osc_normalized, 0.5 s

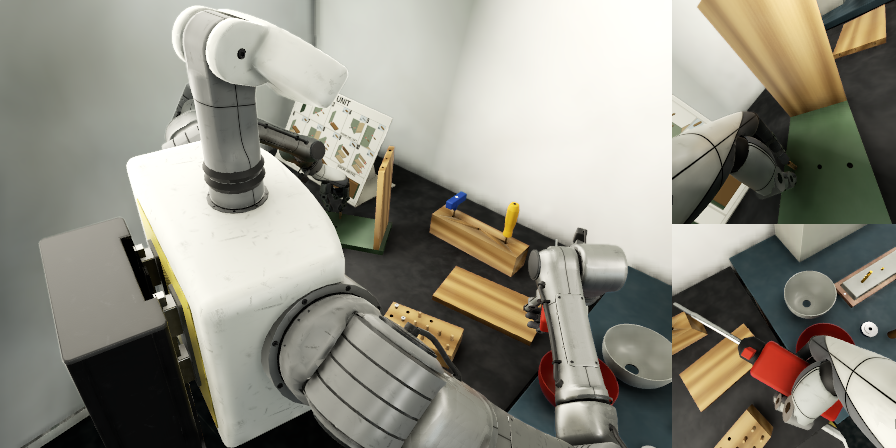R 620 -41 947, -26 67 -69, 60 -45 -66, 0, tips 17 39 129, 23 56 131, 5 48 129, -11 56 129. L 548 632 812, 0 0 -100, -95 30 0, 5, tips 16 -35 134, 17 -67 136, 7 -47 80, -11 -43 71. Base. Camera -93 -474 1736, 40 68 -61, 87 -50 0

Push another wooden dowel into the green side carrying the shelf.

[0.000, 0.000, 0.000, 0.000, 0.000, 0.000, 1.00, 0.000, 0.000, 0.000, 0.000, 0.000, 0.000, 0.000, 0.000, 0.000, 0.000, 0.000, 0.000, -0.008, 0.010, -0.081, 0.005, 0.014, -0.014, 0.90, 0.000, 0.000, 0.000, 0.000, 0.000, 0.000, 0.000, 0.000, 0.000, 0.000, 0.000, 0.000, 0.000, 0.000, 0.000]
